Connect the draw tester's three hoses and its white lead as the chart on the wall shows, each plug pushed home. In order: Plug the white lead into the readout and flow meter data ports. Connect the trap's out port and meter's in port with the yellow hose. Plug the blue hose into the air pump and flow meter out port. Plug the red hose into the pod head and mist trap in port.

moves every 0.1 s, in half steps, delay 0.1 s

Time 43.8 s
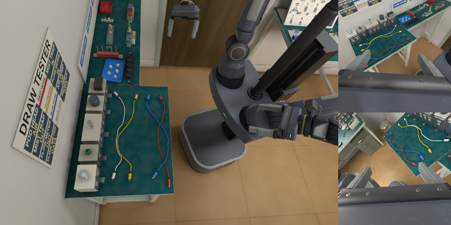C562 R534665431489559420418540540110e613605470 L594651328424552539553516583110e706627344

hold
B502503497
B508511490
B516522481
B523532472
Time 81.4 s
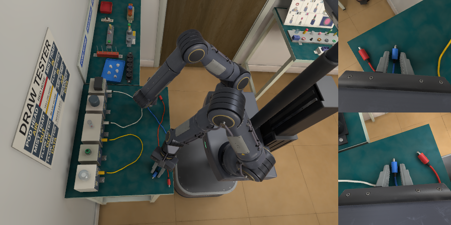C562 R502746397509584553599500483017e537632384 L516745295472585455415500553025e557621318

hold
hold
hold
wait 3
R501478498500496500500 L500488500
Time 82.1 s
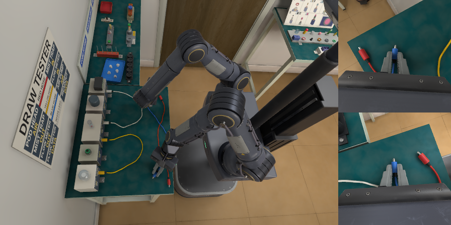C562 R502746397509584553599500483012e537632384 L516745295472585455415500553011e557621318

R498456496500492500500 L500476500
R490442493500482500500 L495462504500504500500
R482442491500470500500 L490454508500508500500
R477452488500462500500 L479450517500514500500
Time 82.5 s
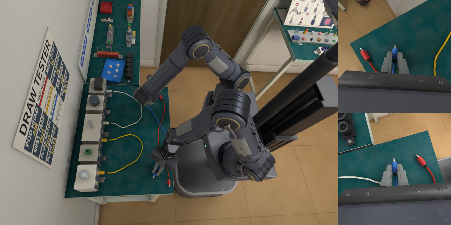C562 R501738397506584554600500490012e541627386 L515741296472585455416500554011e559618314

R477466488500462500500 L470452524499522502500
R477478488500462500500 L464462527499526502500
R475482486500460500500e517486499 L463472528500526500500
R477486488502460501500 L464482527500524500500
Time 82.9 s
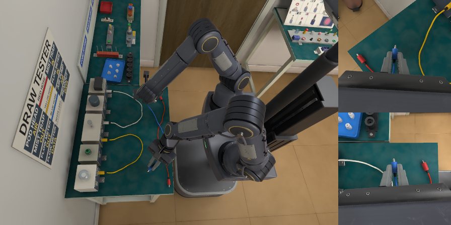C562 R495730394490584553598499519012e546622388 L509731300465584459424500565011e565613308

R477488488501462503500 L463486528501524503500
R477490488499462502500 L463488531501526503500
R477492488500460500500 L462492533500526500500
R476494485500462500500 L461494534500526500500
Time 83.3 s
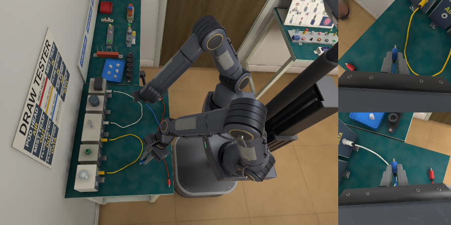C562 R490728391475584548588500547012e549619389 L500728306458584467438500578011e564613306

R475494484500462500500 L458494535500526500500
R475494484500462500500 L459494538500524500500
R473496483499460502500 L457494541502524501500
R471496482499460502500 L455496547501526503500
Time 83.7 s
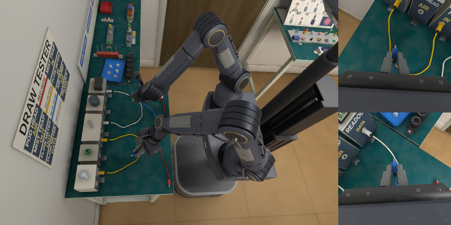C562 R484727388462584539571499570012e550618391 L491727314453584475454501589011e561615305

R471498482500462500500 L453500551499526502500
R471498479500462500500 L451502554500524500500
R469500478499460502500 L451504554502522501500
R467502477499462502500 L452506552501522503500
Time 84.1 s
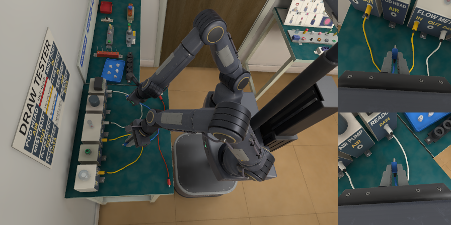C562 R477727383452584526547500588012e550619395 L480727325448584484471501596011e555620306

R467504474500462500500 L452508552501522503500
R465508473500462500500 L450514548500520500500
R462512473499460502500 L450520544500518500500
R457520475499462502500 L458526532502512501500
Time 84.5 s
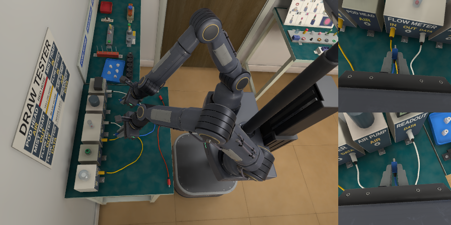C562 R470728378447584511520500598012e547621399 L469729336446584492487501599011e548626307

R456528476499468502500 L470524521502508501500
R463532481500476500500 L479522510
R473528490500488500500 L489516502
R488516497 L496508500
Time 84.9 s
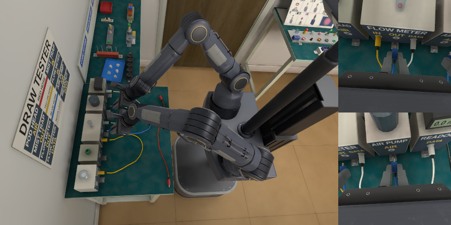C562 R460734373446584498496500600012e539628402 L461735341446584497494500600011e541634309

hold
hold
hold
L503498499
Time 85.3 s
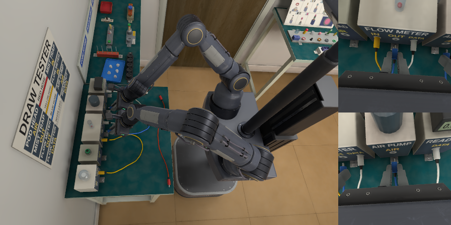C562 R458736373445584497494500600012e537630402 L461736342446584497494500600011e541635309

hold
hold
R502498497
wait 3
R496500500500498500500 L496498500500502504500e501502513
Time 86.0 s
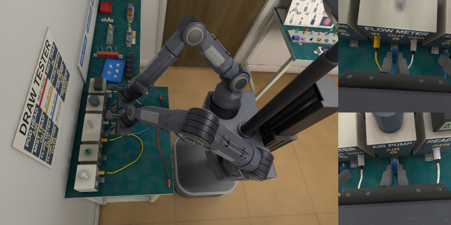C562 R458736372445584497494500600012e537630402 L461736342446584497494500600011e541635309

R488500500 L488498500500502507500
R488500500500498500500 L486498500
R488498500 L488498497
R489498498 L489500498
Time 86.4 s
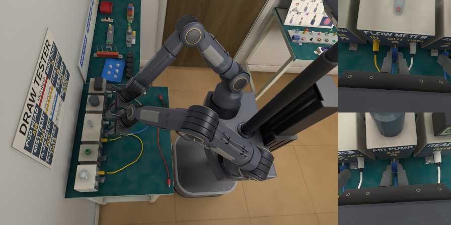C562 R456737372446584496493500600012e536632403 L458736342443582497495500600011e541635311

R491498499 L491498499
R491498499 L491498499
R488498500 L489498498
R487498499 L485498497
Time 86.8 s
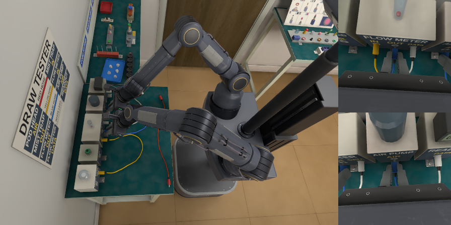C562 R454737372446584496493500600012e535634404 L457736341443582497495500600011e539637310

R482498498 L481498497
R479498499 L477498499
R475498498 L475496498
R471498498 L472496499
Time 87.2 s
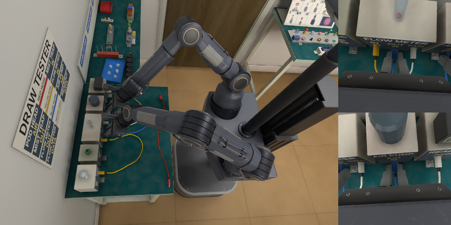C562 R454737372447585497493500600012e534635405 L456736341445583497494500600011e538639309

R468498498 L468498498
R463500498 L463498498
R461500498 L461498498
R463500498
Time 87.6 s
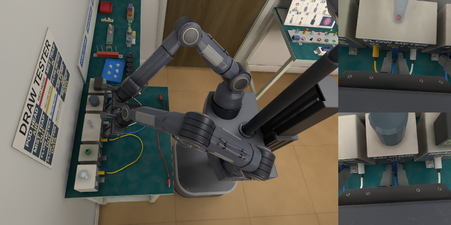C562 R453737372448585497493500600012e533637406 L455736341445584496494500600011e537640308

L468498498
hold
hold
R484498499 L482496498
R497496501 L497496501
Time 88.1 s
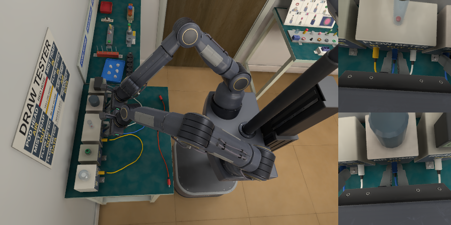C562 R452737372449586497493499600012e532637406 L455736341446584496494501600011e537641308

R503496499 L502496501
R506496499 L504496500
L504496500
hold
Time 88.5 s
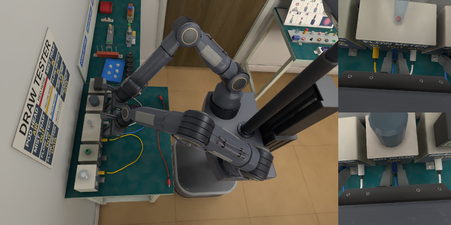C562 R452737372446584496493500600012e534635405 L455736341444583497494500600011e538638309

hold
R506496499501500503513 L504496500499500502513
hold
R506496499500500500500
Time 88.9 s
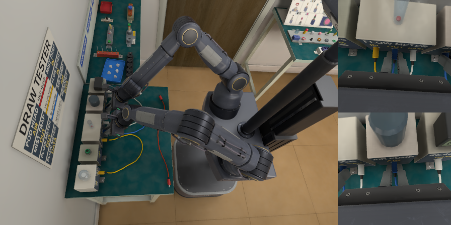C562 R452737372446584496493500600012e534634404 L455736341443582497494500600011e539638310

hold
hold
hold
hold
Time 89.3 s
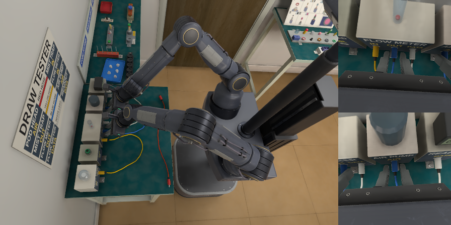C562 R453736372446584496493500600025e535634405 L455736341443582497494500600024e539637310

hold
hold
R507486500500500500507 L512482496500498500507
R515472503500502500500 L524464489500492500500
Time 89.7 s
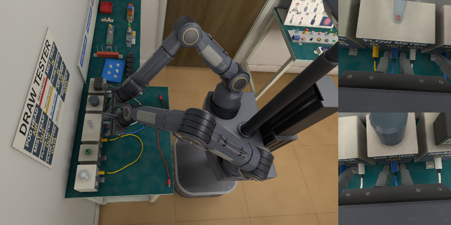C562 R453736372446584496493500600025e535634404 L456736341443582496494500600024e539637310

R530460510500508500500 L545454472500482500500
R543456514500514500500 L565456454501472498500
R559460519500522500500 L575462443501468498500
R569468523500526500500e549452479 L575474439501464498500e548454503
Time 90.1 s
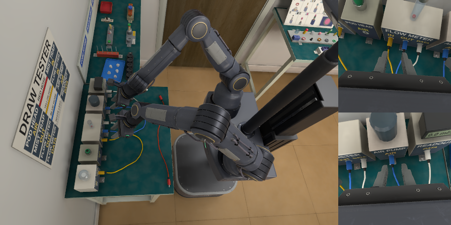C562 R460728375446584500501500600032e541627406 L466727334444582488479500598031e547628309

R571476527500528500500 L576482437499462497500
R571482527501530498500 L575488439499462497500
R566490526501530498500 L571494446500462500500
R561496523501528498500 L565498451500462500500
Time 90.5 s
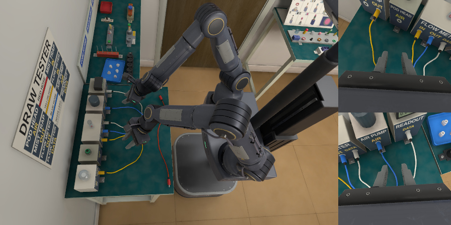C562 R475723380447584512522500598032e551618402 L482723321451583474453499588031e557619308

R561500520500530500500 L565500454499462497500
R559502519500530500500 L563502457499462497500
R557504518501530498500 L559504460501462498500
R556508517501530498500 L557506463501462498500
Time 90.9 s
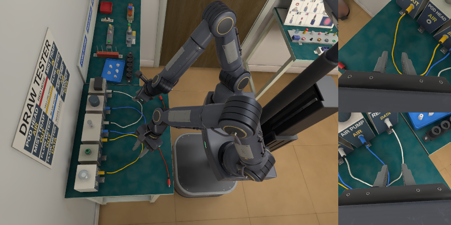C562 R488724385451584523543500590032e557614400 L496724312460583462430500572031e562615309

R553508518500528500500 L556508465500462500500
R553508518500528500500 L556510465500462500500
R552510515500528500500 L555510466501464498500
R552512515501530498500 L554510468501464498500
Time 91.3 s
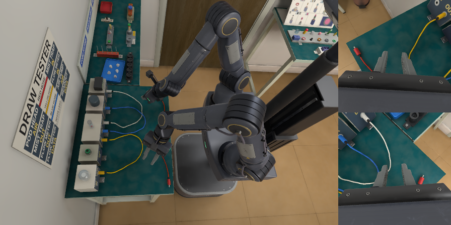C562 R499725389457584533562500579032e560612397 L507726304473584453413499549031e565614309

R551512514501530498500 L553510470501462498500
R551512514498528499500 L555510471500462500500
R550512515498528499500 L553512470500464500500
R550512515500528500500 L552512472501464498500
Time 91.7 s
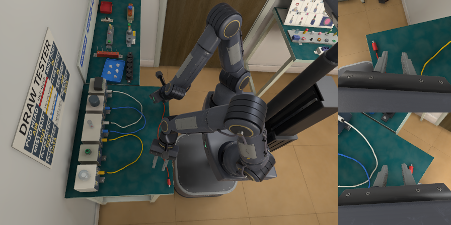C562 R510728392466585541577500564032e560612395 L519728297487584448403499523031e565613309

R545512512500526500500 L549512472501464498500
R540512509500524500500 L547512475500466500500
R529508507501518498500 L537508479500474500500
R522506507501512498500 L526506486500482500500
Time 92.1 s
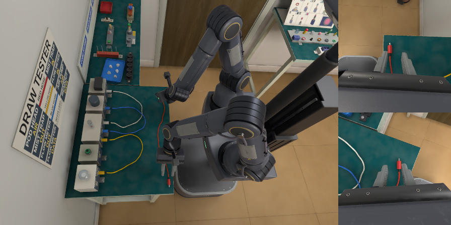C562 R519731394474585547588500548032e560612393 L529731292501585447400500497031e565614308

R512502503500506500500 L514502493500490500500
hold
hold
L502500501
R500502500500500500493 L502502501500500500493
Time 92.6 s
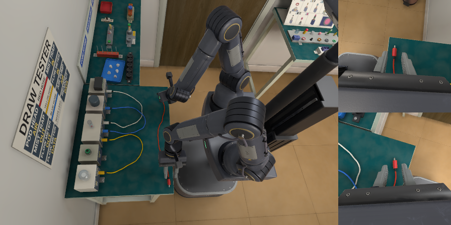C562 R521732395477585548590500544032e560612392 L531732290505585447400500491031e564614307

R500510504 L502508497
R498518511 L502518489500502500500
R497530512 L503530485
R497538512 L501538487500502500500
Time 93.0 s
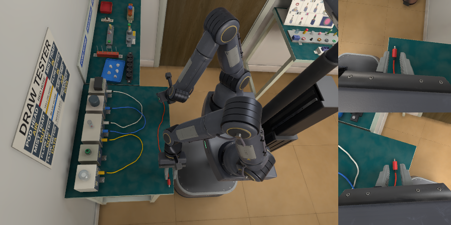C562 R520735396477585548590500544025e558613391 L531735289504585447400500491024e563615308

R497542508 L501540491
R501538503 L502538497
R502530501 L503530499
R503520499 L502520501e486516517
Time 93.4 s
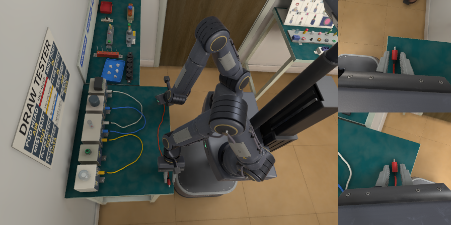C562 R520744398477585548590500544025e551618385 L531743287504585447400500492024e557620311

R503510499 L502510501e492508512
Le498502503
hold
hold
R501498498500500500475 L500498500500500500475
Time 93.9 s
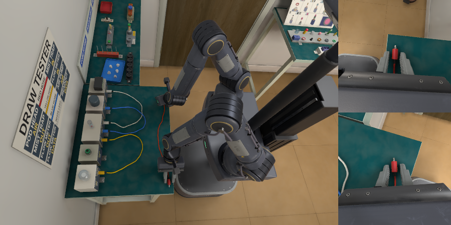C562 R520746398477585548590500544025e549621383 L531745287504585447400500492024e555622314

hold
hold
hold
L503500499
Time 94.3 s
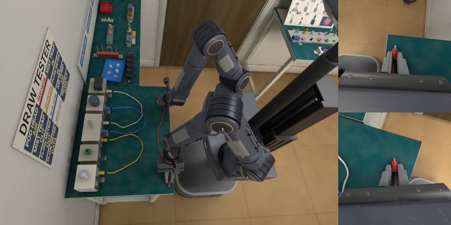C562 R520746398477585548590500544012e550620383 L531745287504585447400500492011e555622314

hold
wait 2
R501482498 L500478500500502500500
R496464495500496500500 L494458498500506500500
R489446481500488500500 L482444498500518500500
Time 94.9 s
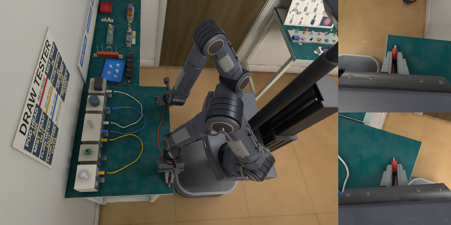C562 R519744398477585548590500544011e550620384 L531744287504585447400500493011e556621313

R476440468500480500500 L469442497500530500500
R465448454500474500500 L462452497500536500500
R458460447500470500500 L457466496499538502500
R458474444500468500500 L457478496499538502500
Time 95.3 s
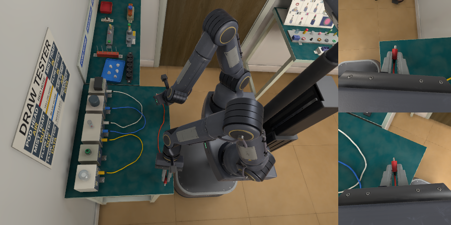C562 R514733391471585544583499556011e558614390 L525732287494585448401500512011e564614306

R457480441499466502500 L456482498500538500500
R455486440499466502500 L457486496500538500500
R456488438499466502500 L457490496499538502500
R456492436500466500500 L457492496499538502500
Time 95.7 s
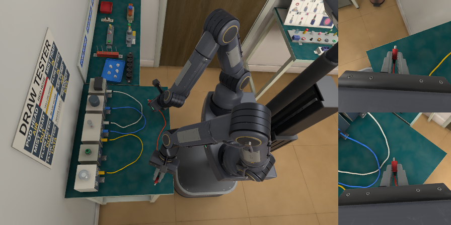C562 R505728378461585535566500575011e558614390 L515728286479585451408500540011e567612302

R453492429500466500500 L456492498499538502500
R452494424499466502500 L454492497500538500500
R451494421499468502500 L453494496500538500500
R452496416499468502500 L450496496501538503500
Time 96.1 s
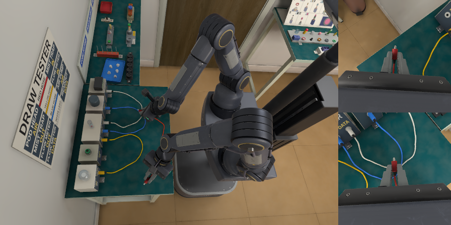C562 R494727363453585524545500589011e554616386 L505727285466584459423500564011e567612298

R454500416499470502500 L449496498501536503500
R455502414499472502500 L448496495500538500500
R455502411500474500500 L446498496500538500500
R454504413500476500500 L443502496499538502500
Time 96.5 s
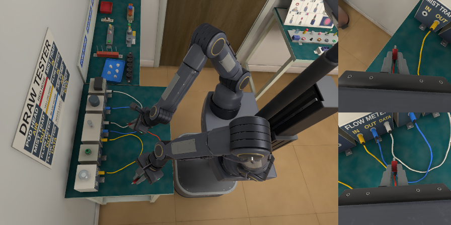C562 R484727344448585513524500597011e548622381 L494727284455584470445500583011e565613293

R454506416499476502500 L440504497499538502500
R454510416499476502500 L437506495501538503500
R455516419499478502500 L434510495502538501500
R454522427499482502500 L429522495500536500500
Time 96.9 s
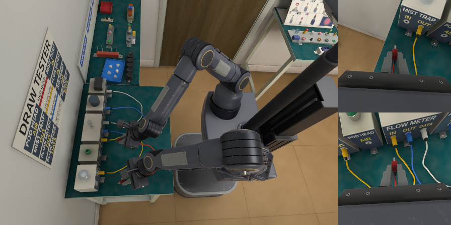C562 R473729325447585504506499600011e541632374 L480728283448584484470500596011e560617285

R456528443499484502500 L431530496499532502500
R468526468499490502500 L449530498501522503500
R481522485 L469526499
R493510496 L487516501500504500500
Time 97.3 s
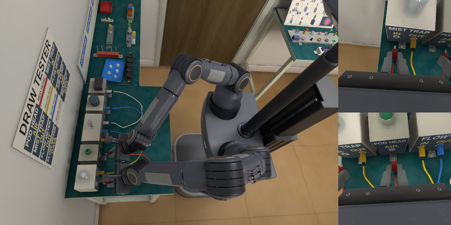C562 R464735313446584498495499600011e534643368 L466734282445584496493500600011e551628272

R499502502500498500500 L498504503
R501498503
hold
hold
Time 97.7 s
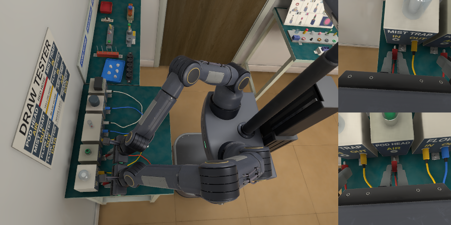C562 R463736312446584497494499600011e533645368 L464736282445584497495500600011e549630271

hold
R502498504
L502498504
hold
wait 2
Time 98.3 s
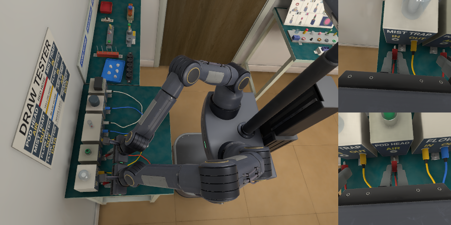C562 R463736312446584497494499600011e533645368 L464736282445584497495500600011e549630271

R494498501499498502500 L494498501
R487498501499496502500 L490498501
R487498501 L487498501
R490496501 L489498502
R490496501 L490498501
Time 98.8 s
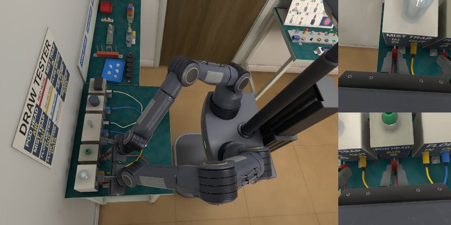C562 R460736312446584496492500600011e533646368 L462736282445584497495500600011e548632270

R490498501 L490498501
R490500501 L490498501
R489498502 L490498501
R484498502 L486498500
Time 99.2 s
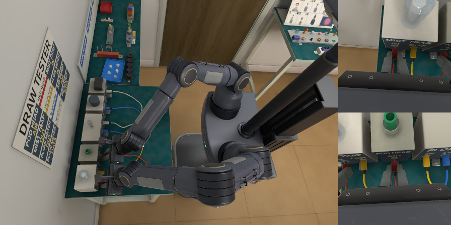C562 R459736312446584496492500600011e532648368 L460736282446584497494500600011e547633269

R480498501 L481498500
R476498501 L477498499
R474498500 L476498501
R471498500 L473498501
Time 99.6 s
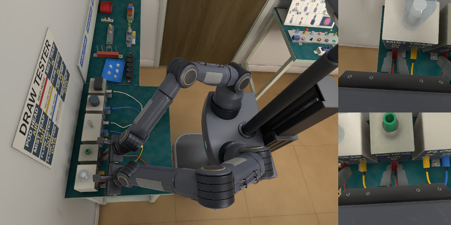C562 R458736312448585497492499600011e531650368 L459736281447585497494500600011e547635268

R467498500 L468498501
R462498499 L464498501
R460498500 L462498499
R463498498 L467498500
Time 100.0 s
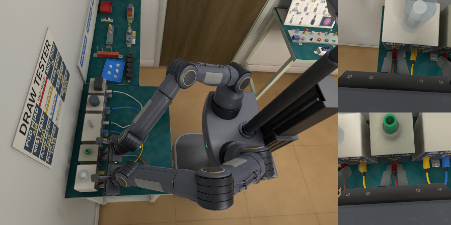C562 R457736312449586497492499600011e530652368 L458736281448585497494500600011e546637267

R467498500
hold
hold
R483498501e508488495 L483498501
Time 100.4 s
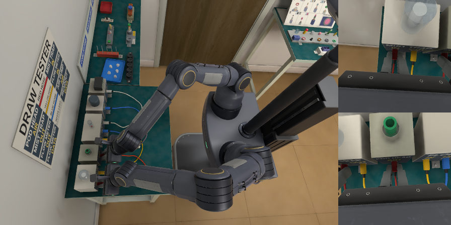C562 R457736312449586497492499600011e530652368 L458736281448586497494500600011e546637266

R497496501 L496496502
R502496501 L503496502
R503496502 L505496503
R503496502
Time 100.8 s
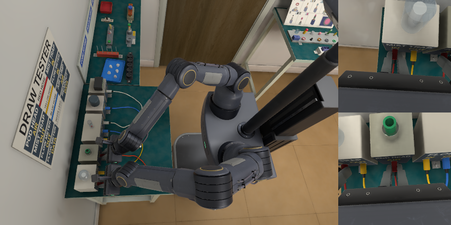C562 R457736312447585496492500600011e531649368 L458736281446584497494500600011e546635268

hold
hold
hold
R504496500499500502514 L505496503500500500514
